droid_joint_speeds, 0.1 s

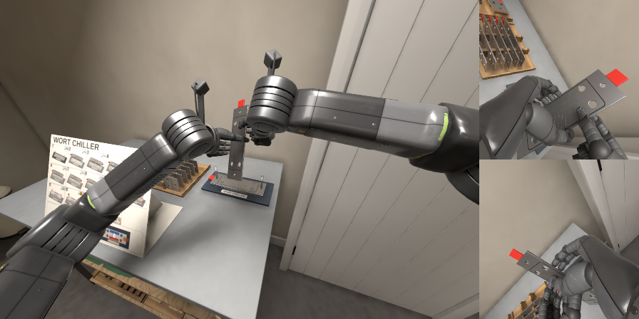R joints 128 22 -92 93 -120 77 -9, 666 -11 304, 69 61 -39, 47 -78 -41, 14, tips 15 32 124, 23 61 126, 6 62 126, -10 41 63, -22 40 57. L joints 92 22 -53 100 36 -84 139, 663 16 263, 54 -76 -37, -68 -65 35, 65, tips 15 -8 124, 21 -88 126, 4 -88 125, -13 -88 122, -28 -85 109. Torso joints 140. Base. Head 1 18. Camera 211 1 474, 85 1 -53, 1 -100 0

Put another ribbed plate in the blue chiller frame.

[0.08, 0.18, 0.05, 0.27, 0.07, 0.11, 0.03, 0.85, 0.000, 0.000, 0.000, 0.000, 0.000, 0.000, 0.000, 0.000, 0.000, 0.000, 0.000, 0.000, 0.000, 0.000, 0.000, 0.00, 0.00, 0.00, 0.00, 0.00, 0.00, 0.00, 0.48, 0.000, 0.000, 0.000, 0.000, 0.000, 0.000, 0.000, 0.000, 0.000, 0.000, 0.000, 0.000, 0.000, 0.000, 0.000, 0.000, 0.000, 0.000, 0.00, 0.00, 0.00]
